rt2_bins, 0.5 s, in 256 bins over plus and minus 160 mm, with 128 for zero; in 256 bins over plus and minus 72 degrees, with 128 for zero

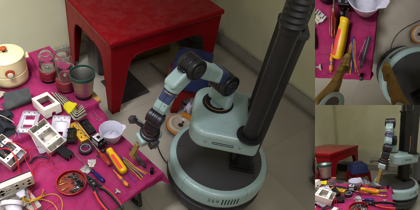R 301 180 351, 17 -16 -97, -70 -72 0, 80. Camera 163 1020 1391, 9 -72 -69, -98 -19 8

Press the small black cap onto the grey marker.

0 118 137 121 153 153 130 97
